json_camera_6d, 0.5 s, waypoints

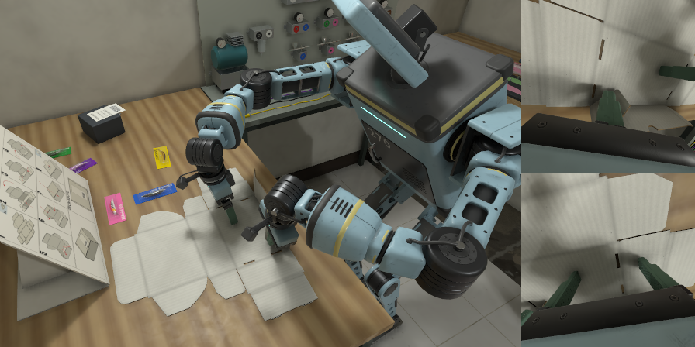R -98 94 1012, 18 71 69, -43 -57 70, 104. L 29 165 892, -11 56 82, -39 -79 48, 0. Base. Camera 1550, -1 -77 -63
{"right": {"position": [-0.098, 0.094, 1.012], "rotation": [-0.885, 0.422, -0.198, -0.428, -0.570, 0.701], "gripper": 0.104}, "left": {"position": [0.029, 0.165, 0.892], "rotation": [-0.916, 0.264, -0.303, -0.387, -0.785, 0.483], "gripper": 0.000}, "base": [0.000, 0.000, 0.000]}

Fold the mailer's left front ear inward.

{"right": {"position": [-0.097, 0.107, 1.025], "rotation": [-0.872, 0.445, -0.203, -0.448, -0.560, 0.697], "gripper": 0.104}, "left": {"position": [0.038, 0.150, 0.918], "rotation": [-0.916, 0.262, -0.303, -0.384, -0.787, 0.483], "gripper": 0.000}, "base": [0.000, 0.000, 0.000]}
